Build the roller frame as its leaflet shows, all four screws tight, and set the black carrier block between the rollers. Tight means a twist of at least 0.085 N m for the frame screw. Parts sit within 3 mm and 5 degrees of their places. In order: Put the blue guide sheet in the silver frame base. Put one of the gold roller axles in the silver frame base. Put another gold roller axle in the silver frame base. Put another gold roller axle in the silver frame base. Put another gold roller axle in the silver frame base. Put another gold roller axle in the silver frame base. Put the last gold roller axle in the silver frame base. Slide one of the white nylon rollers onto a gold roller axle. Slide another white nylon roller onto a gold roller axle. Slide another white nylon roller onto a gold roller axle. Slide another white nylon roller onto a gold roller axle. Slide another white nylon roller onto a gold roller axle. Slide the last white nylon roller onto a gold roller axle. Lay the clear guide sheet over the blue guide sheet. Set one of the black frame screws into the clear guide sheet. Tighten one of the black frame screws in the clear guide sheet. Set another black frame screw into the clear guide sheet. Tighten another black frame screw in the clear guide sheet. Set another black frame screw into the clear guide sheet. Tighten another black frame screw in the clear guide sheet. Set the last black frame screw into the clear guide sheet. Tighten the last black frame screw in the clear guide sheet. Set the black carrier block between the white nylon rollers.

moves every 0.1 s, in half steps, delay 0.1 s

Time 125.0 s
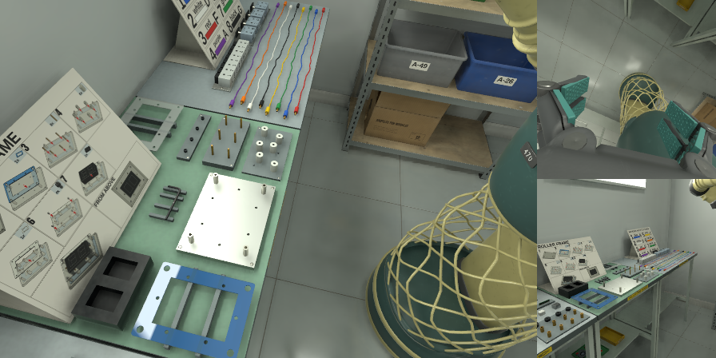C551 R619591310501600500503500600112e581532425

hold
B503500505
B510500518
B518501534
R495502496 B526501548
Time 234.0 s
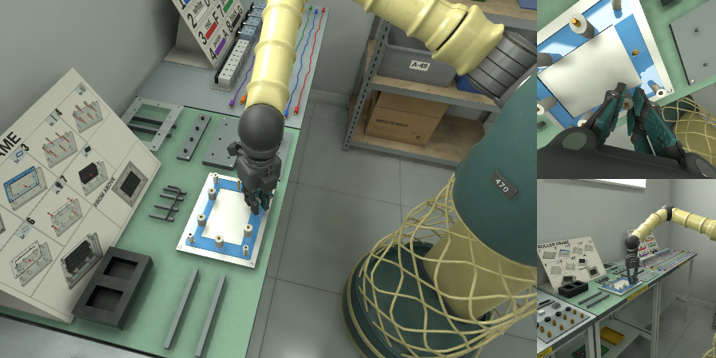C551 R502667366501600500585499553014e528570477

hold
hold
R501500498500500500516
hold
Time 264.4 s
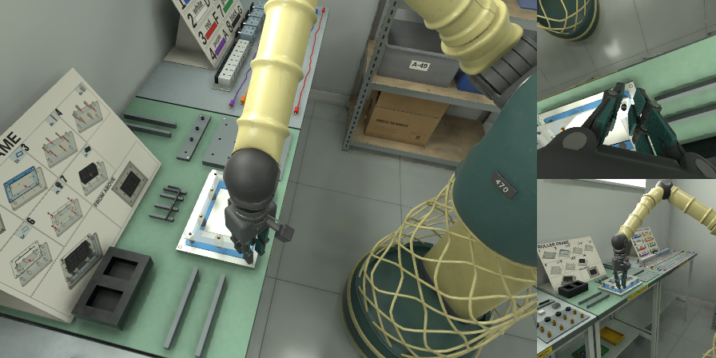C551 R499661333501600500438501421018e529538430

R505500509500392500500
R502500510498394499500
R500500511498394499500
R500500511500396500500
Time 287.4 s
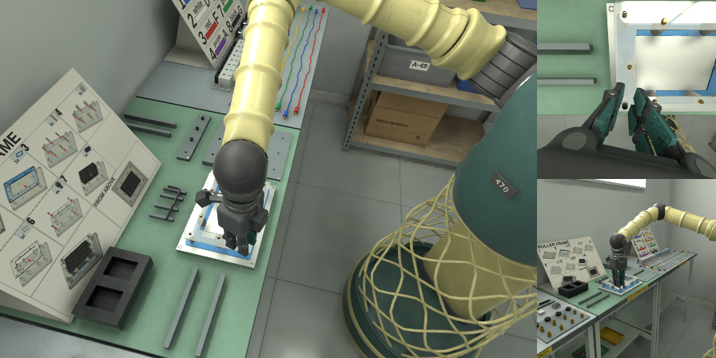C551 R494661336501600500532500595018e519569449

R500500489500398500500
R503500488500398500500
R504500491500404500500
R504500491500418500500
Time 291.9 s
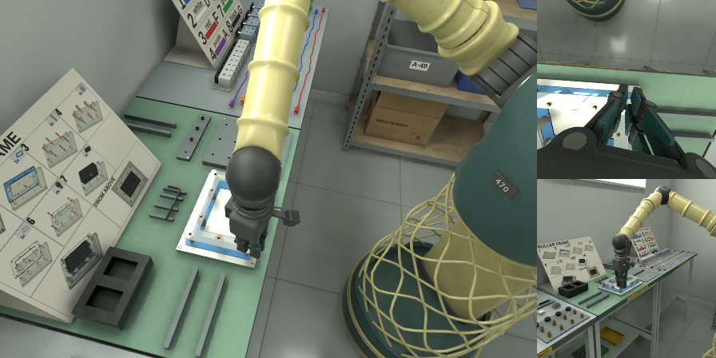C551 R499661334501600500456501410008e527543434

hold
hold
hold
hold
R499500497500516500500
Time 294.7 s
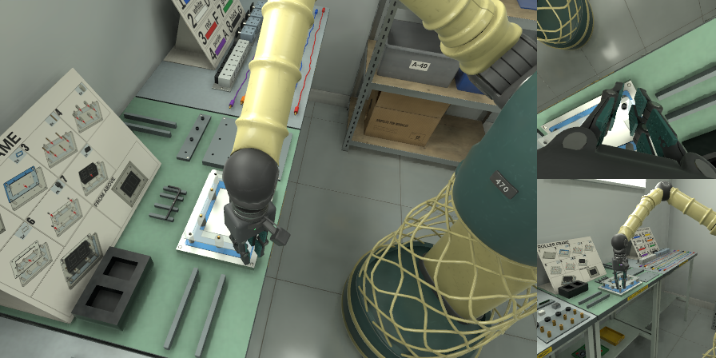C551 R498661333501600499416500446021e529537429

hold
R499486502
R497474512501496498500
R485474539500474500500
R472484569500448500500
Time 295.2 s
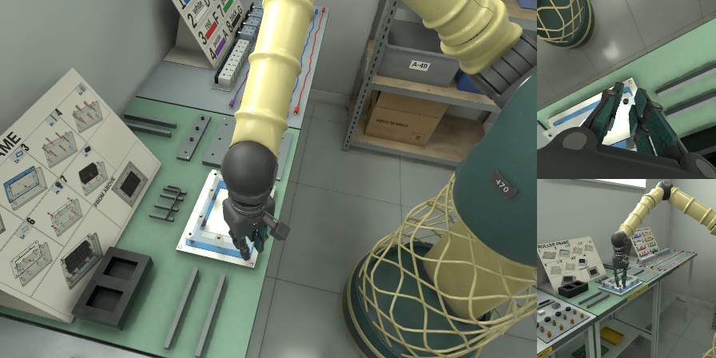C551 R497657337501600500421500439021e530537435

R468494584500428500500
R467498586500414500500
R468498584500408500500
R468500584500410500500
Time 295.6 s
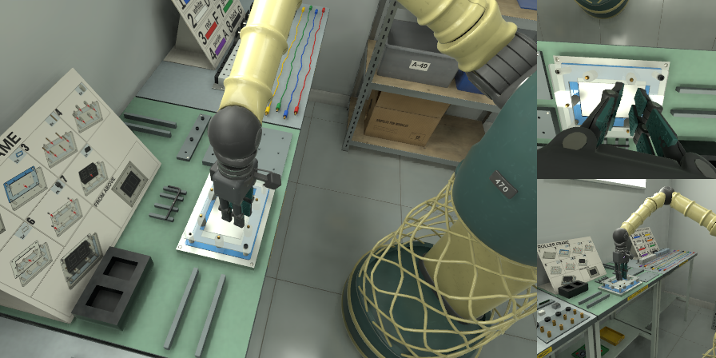C551 R489656356501600500471500404021e530545456

R465502585500410500500
R464500583500412500500
R462500582500414500500
R462500577499416502500e515552576
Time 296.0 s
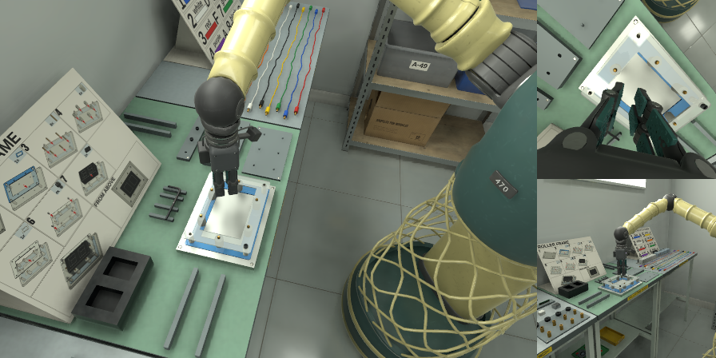C551 R482656372501600499530499405021e532552470

R463500575499416502500e514554569
R462500577502416501500e517540557
R461500575502418501500e517530547
R460498572500418500500e518530545
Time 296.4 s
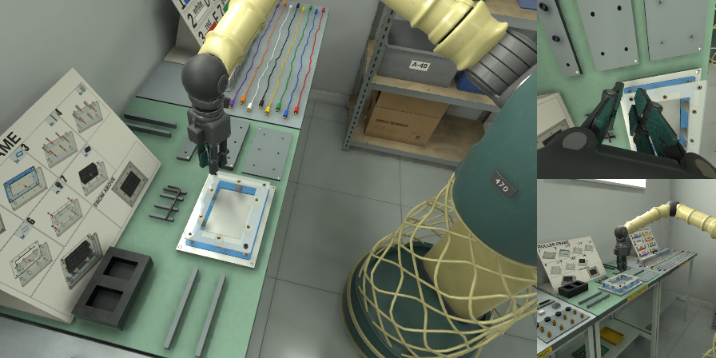C551 R474657390501600499581499442021e536562485

R460498572500416500500e517526540
R458500571502418501500e515526535
R459500569502418501500
R460500568500416500500
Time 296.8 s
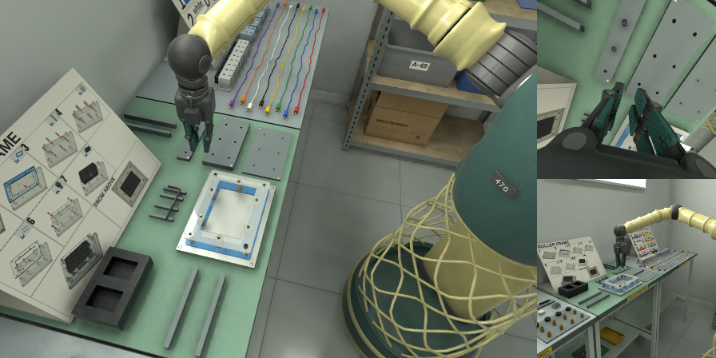C551 R464657408501600500600499509021e540570496

R459500565499416502500
R460502561499418502500
R469516547500416500500
R476534529502410501500
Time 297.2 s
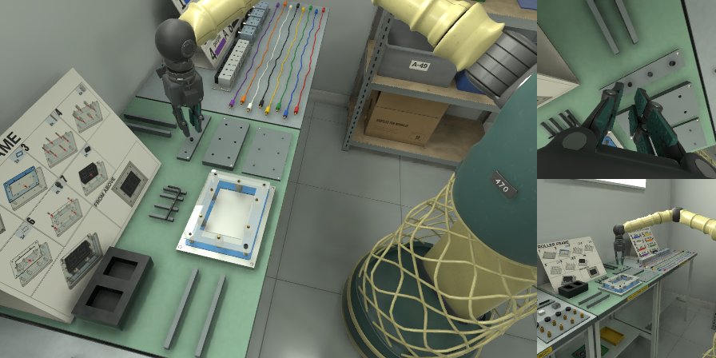C551 R455658422502600499574500567021e542575501

R485540513501412503500
R493534501499422502500
R497522497499444502500
R500510496502472501500
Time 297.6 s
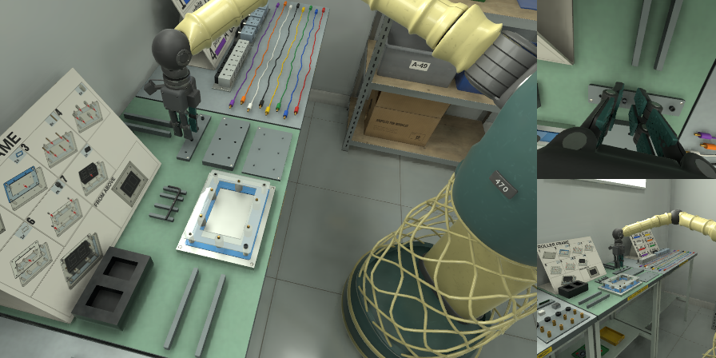C551 R453666423501600499526500597021e541579500

R502502496
hold
hold
hold
R500506500
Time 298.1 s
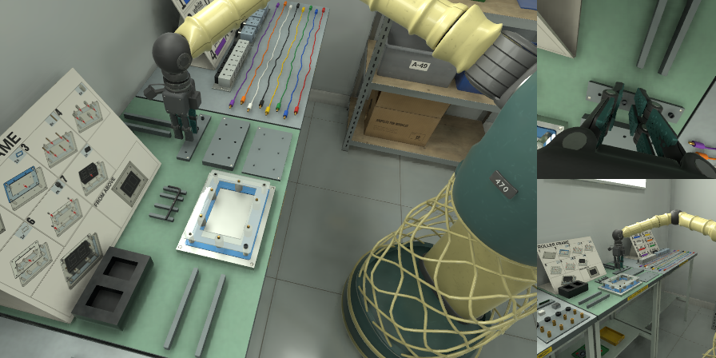C551 R453666423501600500522500597021e540579500

R502516501
R503518499498502499500
R501514498
R501508498
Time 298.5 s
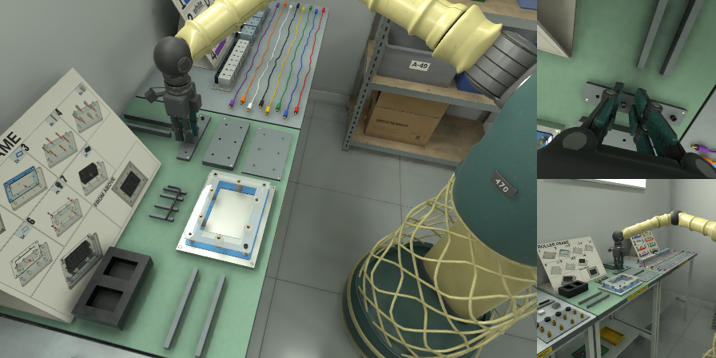C551 R453670423501600499523500597021e540580500

hold
hold
R500498500502500501479
hold
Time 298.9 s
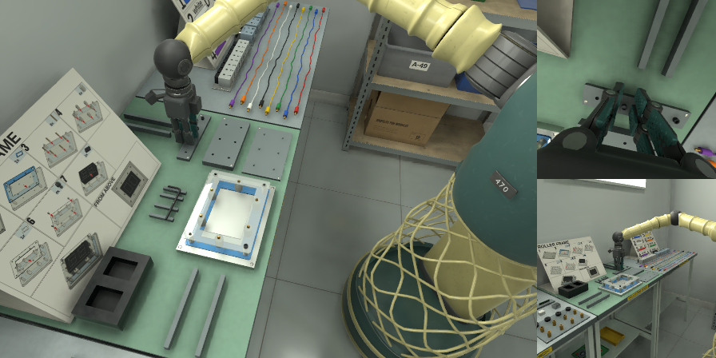C551 R453670423501600499523500597021e540580500

hold
hold
hold
hold
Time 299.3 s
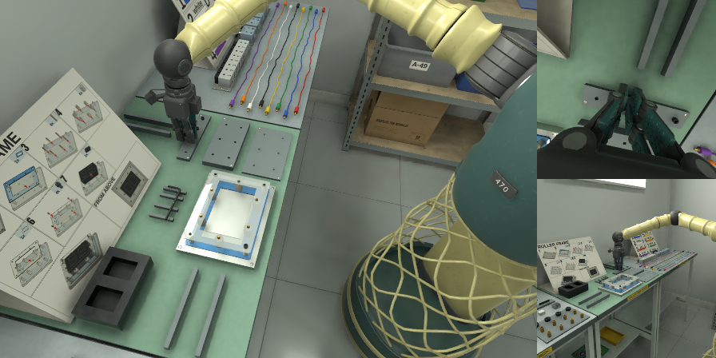C551 R453670423501600500523500597008e540580499

R503484499
R503464499
R501436498
R505420493500498500500
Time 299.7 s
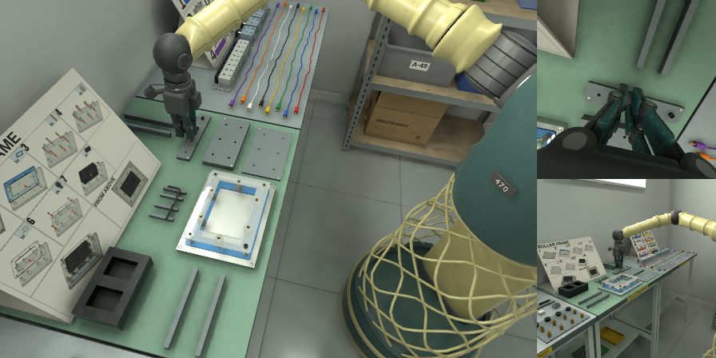C551 R453663423501600500523500597008e541578500

R517438470500486500500
R530466446500474500500
R537488425500466500500e485492478
R542496418500462500500e481498474
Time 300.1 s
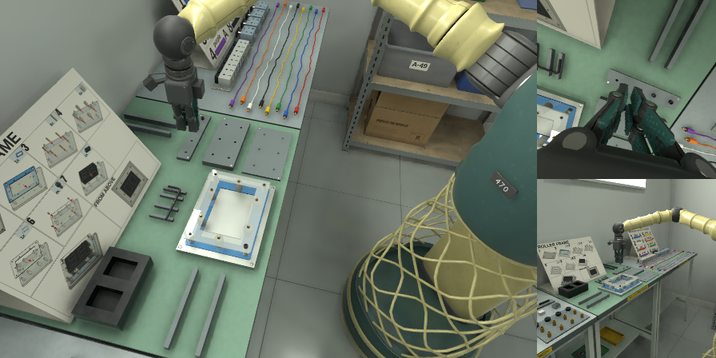C551 R458654412500600500506500600008e540574498

R544500419500462500500
R544500419498462499500
R545498417498462499500
R541500420500464500500
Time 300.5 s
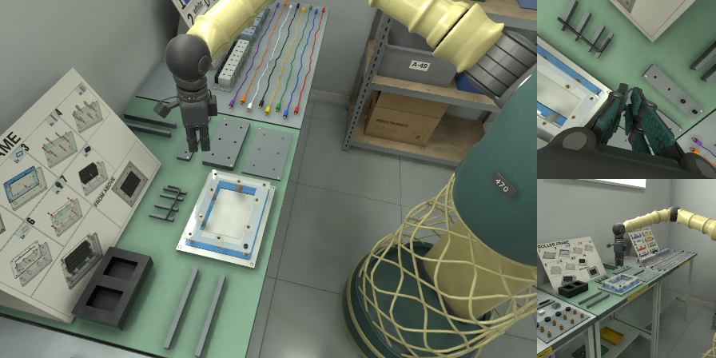C551 R468654394500600500477500597008e536572491

R534504436500470500500
R524508456498478499500
R513516475498488499500
R507522490
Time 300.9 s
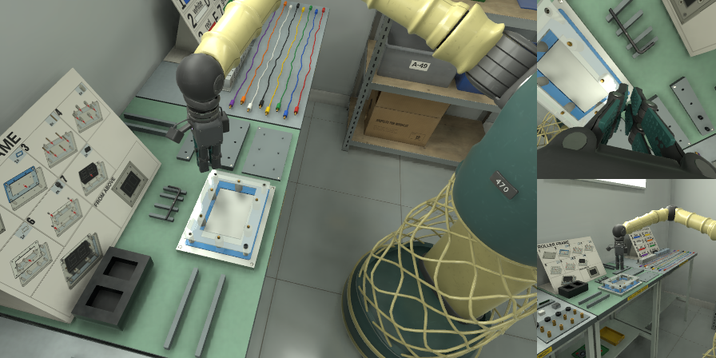C551 R473655384500600500461501592008e533571486

R502516496
R501504498
hold
hold
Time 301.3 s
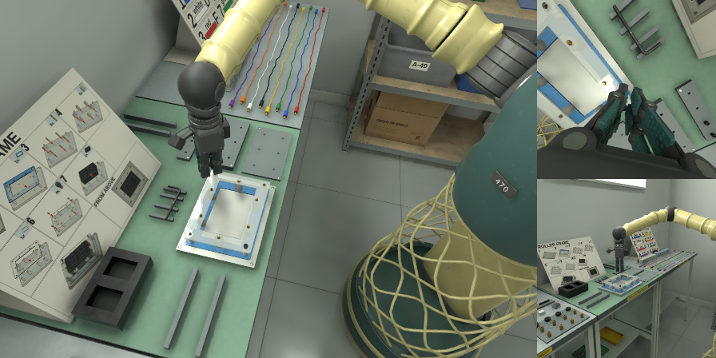C551 R474658383501600499460501592008e532572485

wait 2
R500500500
R500504500
R498508499
R498508499
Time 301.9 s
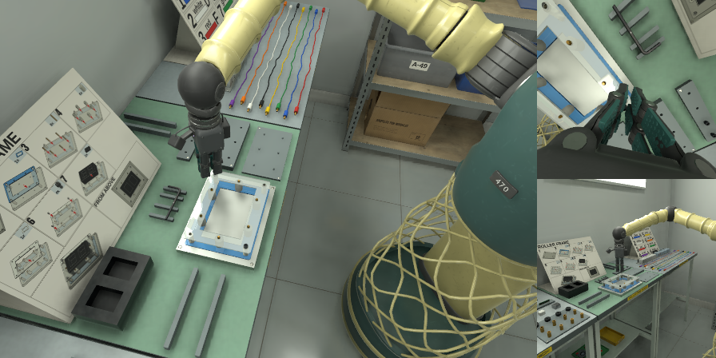C551 R474658384501600499460501592008e532572485

R501508498
R503508499
R500506500
R500502500
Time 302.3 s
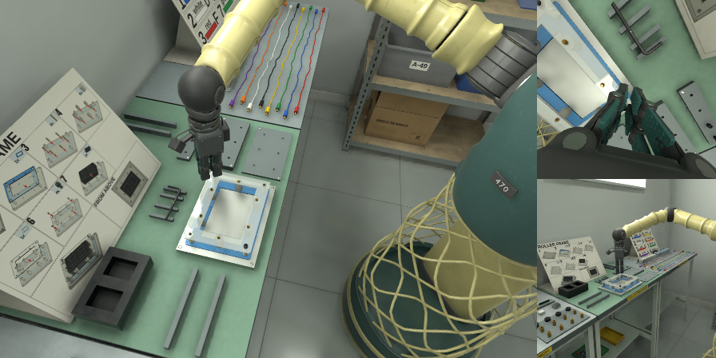C551 R473661383501600499460501592008e532573485

hold
hold
R499500502501526498500
R498500506501556498500
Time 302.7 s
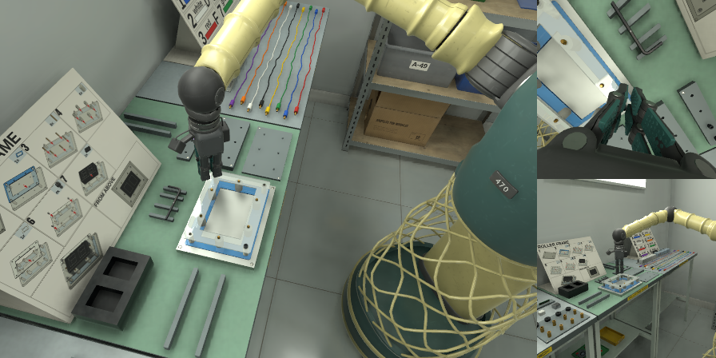C551 R473661384501600499468501595008e532573485

R499500508502578501500
R500500509502594501500
R502500510502600501500e506494507
R504500511502602501500
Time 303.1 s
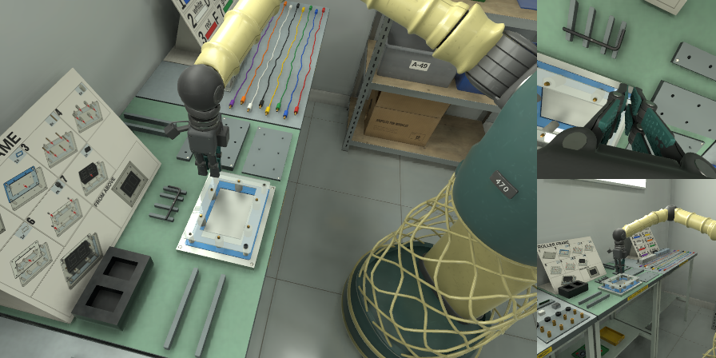C551 R473661386501600499526500597008e532571485

R507500509501600498500
R508500508501600498500
R509500504503598499500
R510500502502596501500
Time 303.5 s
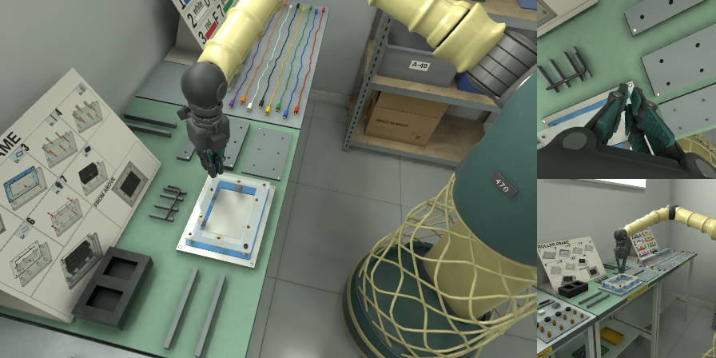C551 R475661388501600500590499543008e534568486

R511500500500598500500
R510500498501598498500
R510500498501598498500
R509500495500598500500
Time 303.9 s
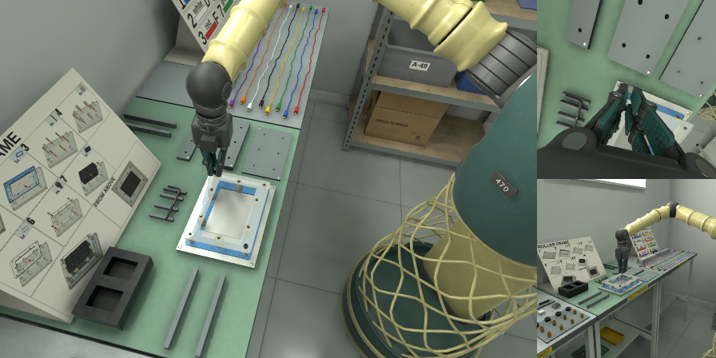C551 R477661388501600500595499470008e535564486

R508500492500598500500e501484492
R506500492500598500500e500484489
R505500489500598500500e499482487
R503500488502598501500e498480484
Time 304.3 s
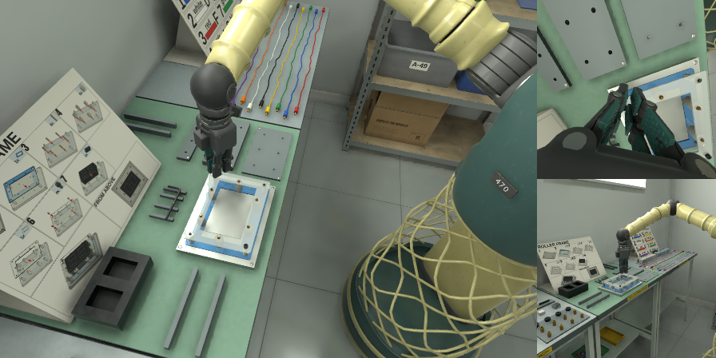C551 R479661386501600500549499413008e536560484

R501500487500598500500
R499500487500600500500
R497500488500602500500
R495500487500602500500
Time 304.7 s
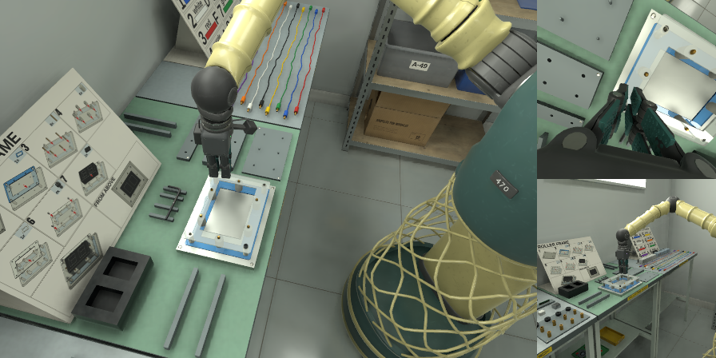C551 R479661384501600500484500401008e535556480

R492500488500602500500
R491500490502602501500
R491500492502602501500
R488500493502606501500
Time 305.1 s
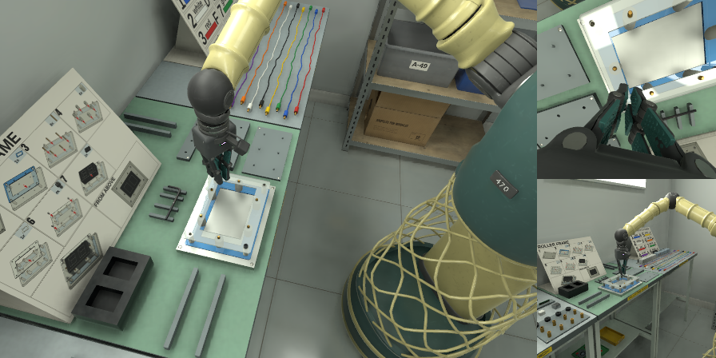C551 R478661382501600500413501450008e535548472

R489500495500598500500
R490500498500580500500
R494500499502554501500
R496498498501524503500
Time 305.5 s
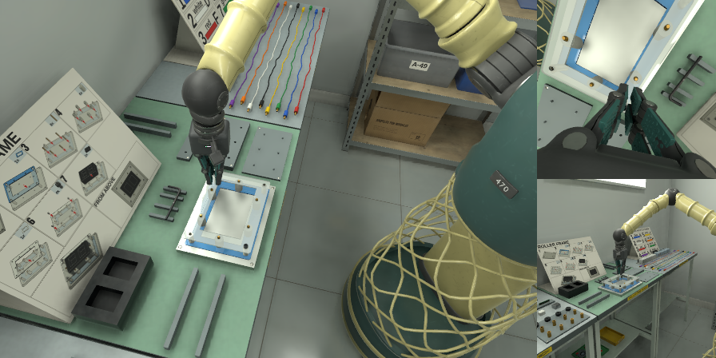C551 R476661382502600500400502509008e535543467

hold
hold
R498498499500500500514
R498498499500500500510
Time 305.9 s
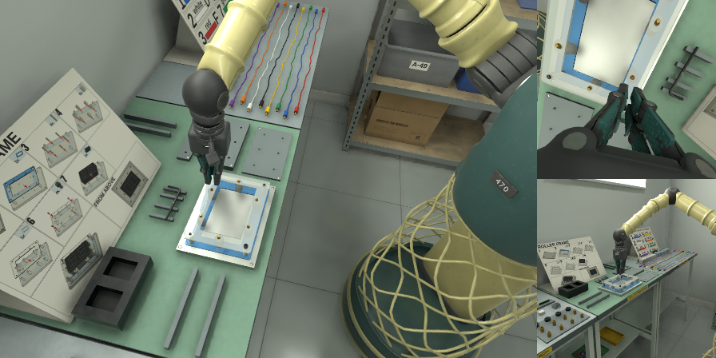C551 R476661382501600500401501512008e536542467

hold
hold
R503500499500496500500
R505498498500476500500e499512513
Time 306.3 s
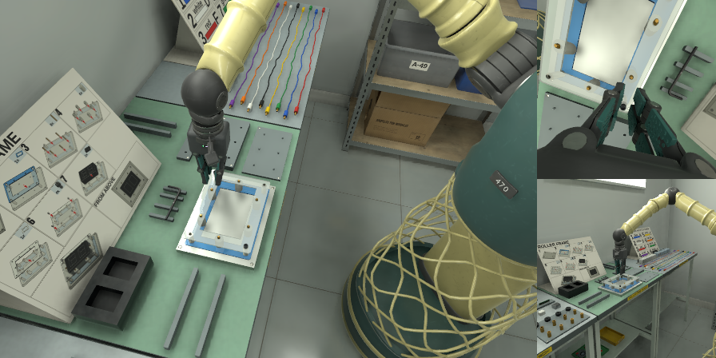C551 R475661382501600500401501512018e536542467

R507498499500448500500
R510498502500422500500
R511500505500404500500
R509500504500398500500
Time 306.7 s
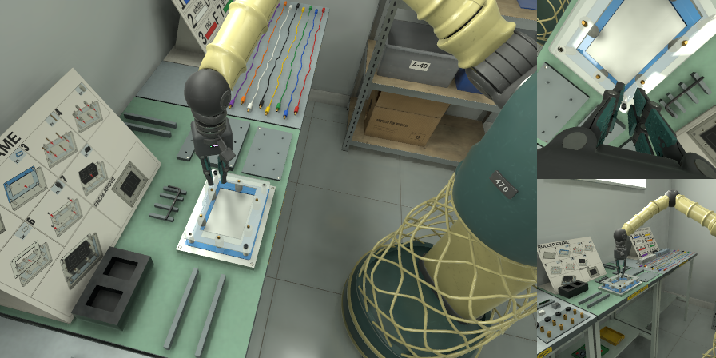C551 R477660382501600500410501457018e535547472

R508500506498398499500
R508500508498398499500
R507500509499398502500
R504500511499398502500
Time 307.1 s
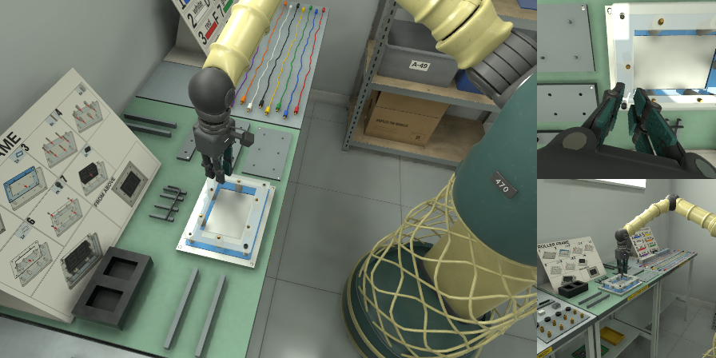C551 R479660384501600500458500409018e535552477

R502500510500398500500
R500500509500398500500
R496498509498400499500e499530522
R496500509498402499500e498530519
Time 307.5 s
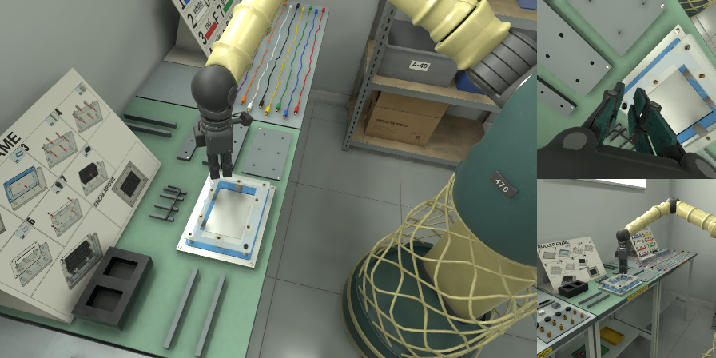C551 R479660386501600500543499410018e535559483

R494500508500404500500e499522513
R493500506500402500500e498522510
R492500503500402500500
R490498502500402500500
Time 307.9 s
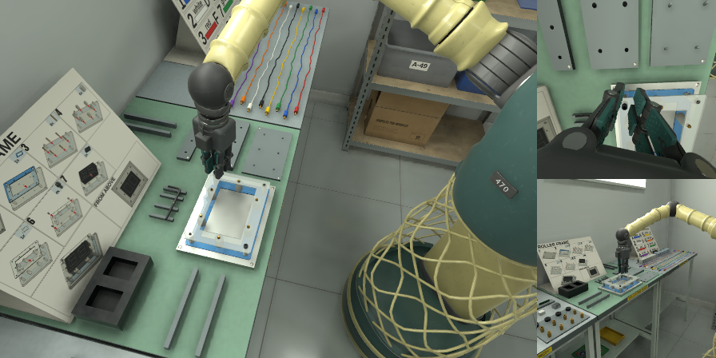C551 R477661388501600500593499463018e535564486

R491500500500402500500
R492500499499404502500
R491500496499404502500
R492498494500402500500
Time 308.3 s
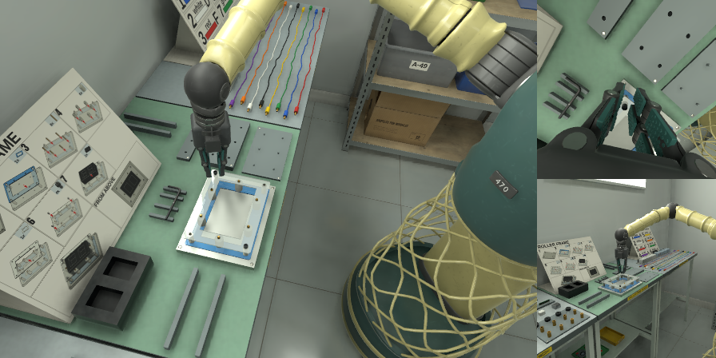C551 R475661388500600500593500537018e534567486

R492500492500402500500
R493500491500402500500
R495500491500400500500e494520499
R498500490500398500500
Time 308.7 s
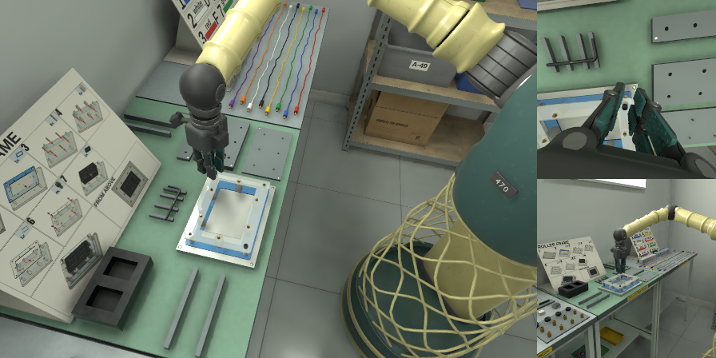C551 R473661386501600500550500586018e533569485

R500500491500398500500
R500500489500404500500
R502498490500420500500
R503498493500444500482
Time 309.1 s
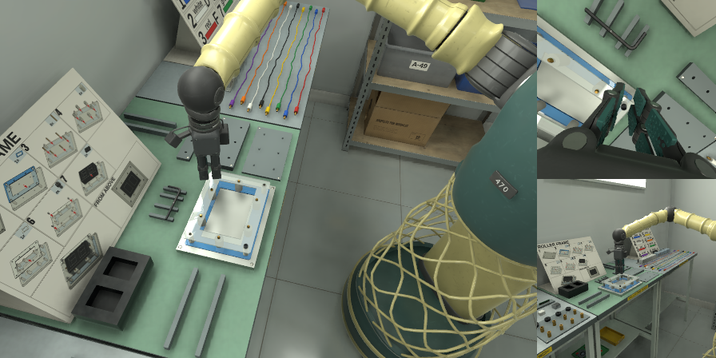C551 R473661384501600500478500598018e532573485

R502500496500472500500
hold
R500500500
R500500500498510499500
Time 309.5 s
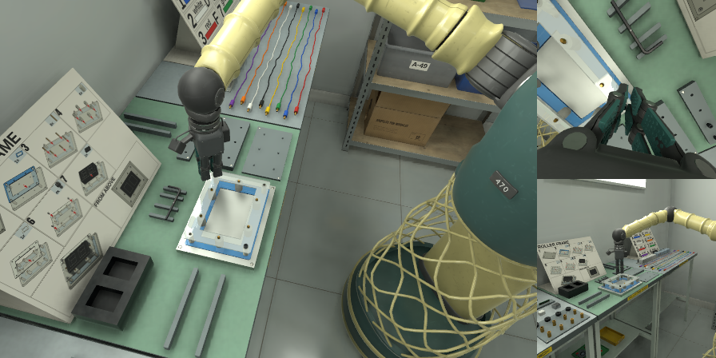C551 R473661384501600500460500592008e531573484

R498500504500534500500
R499500506500562500500
R499500508502584501500
R500500509502596501500
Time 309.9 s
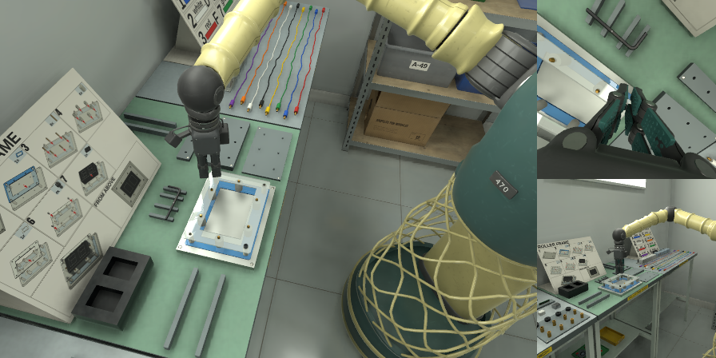C551 R473661385501600500503500600008e532572485

R502500510502600501500e506494507
R505500509500602500500
R506500507500600500500
R508500506503598499500
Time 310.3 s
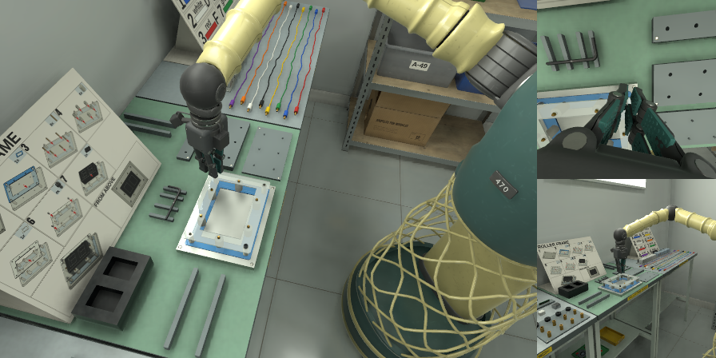C551 R474661387501600499572500569008e534570486

R509500504503598499500
R510500502500598500500
R509500500500598500500
R510500498501598498500
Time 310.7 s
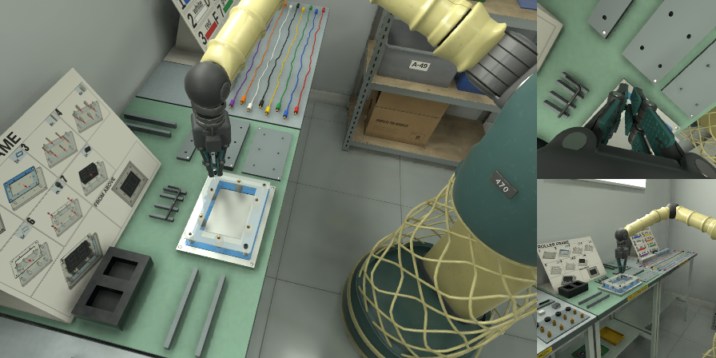C551 R476661388501600499600499501008e535566486

R508500497501598498500
R509500495500598500500e502486494
R508500492502596501500e501486494
R506500492500596500500
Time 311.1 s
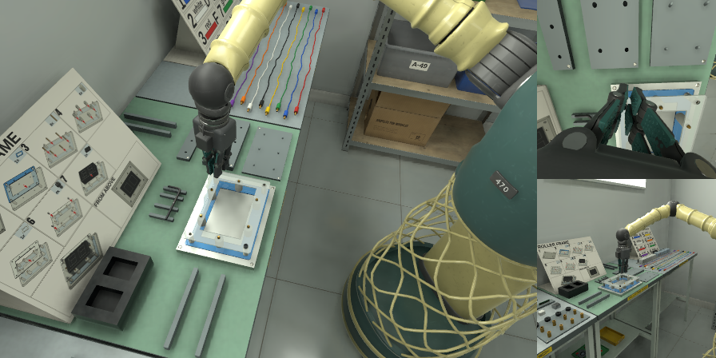C551 R478661387501600500580499440008e535563485

R504500491500598500500
R503500488500600500500
R500500489500600500500
R498500488500602500500
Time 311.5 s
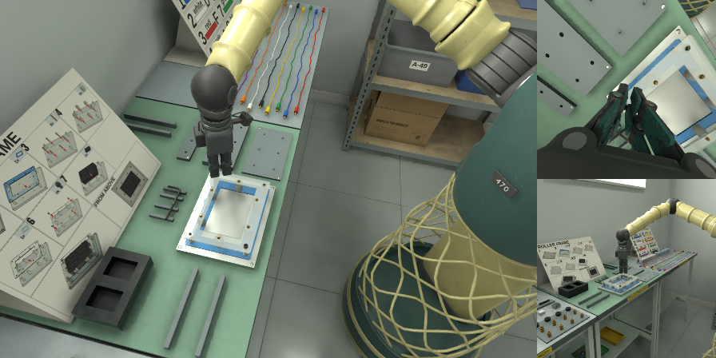C551 R479661385501600500517500401008e535559482

R497500488500602500500
R496500489500602500500
R493500491502602501500
R492500492502602501500
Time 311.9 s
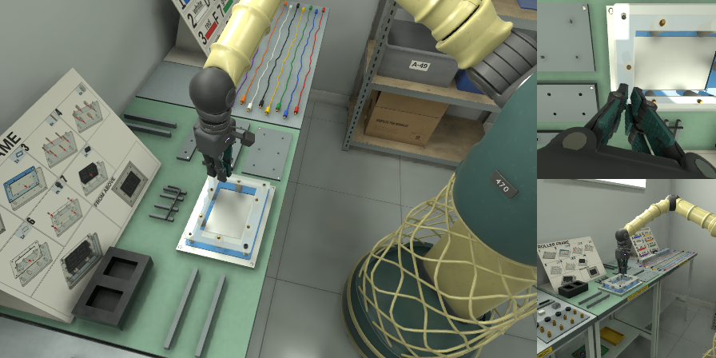C551 R478661383501600500435501424008e535551476

R490500493500604500500
R489500495500604500500e500476474
R491500496502592501500e500478474
R492500499502574501500
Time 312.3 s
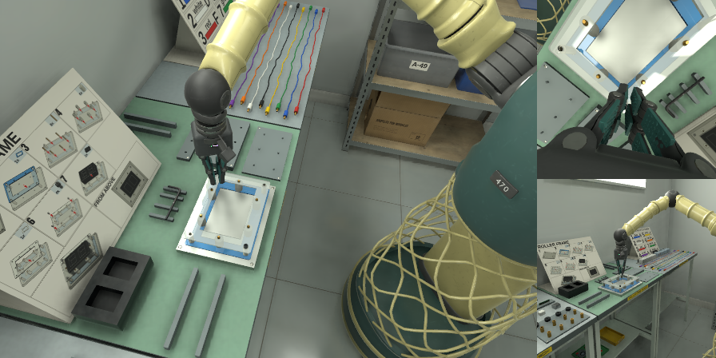C551 R476661382501600499400501491008e535546470

R494500499502546501500
hold
hold
R500500500500500500500
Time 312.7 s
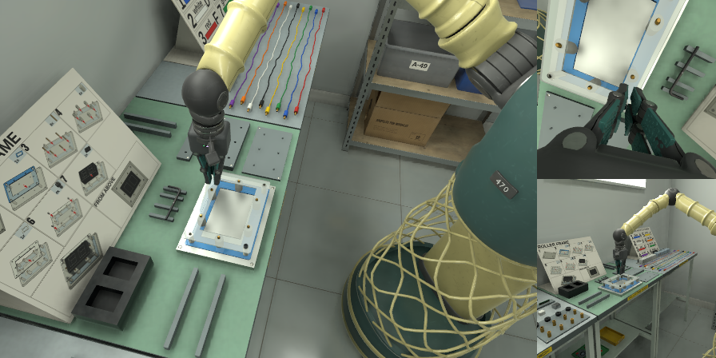C551 R476661382501600500401501512008e535544468

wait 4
R500500500500500500500
hold
hold
hold
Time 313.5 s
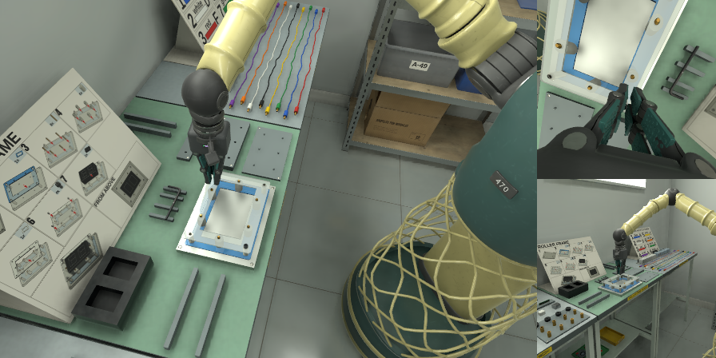C551 R476661382501600500401501512008e535544468

R500500500500500500514
R500500500500500500510
hold
hold
R503498499500490500500
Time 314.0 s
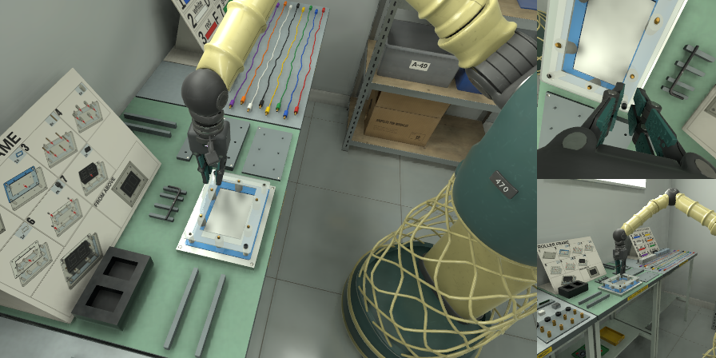C551 R476661382501600500401502512018e535544468

R505498498499464502500
R507498499499438502500
R508500501500414500500
R510500502500400500500
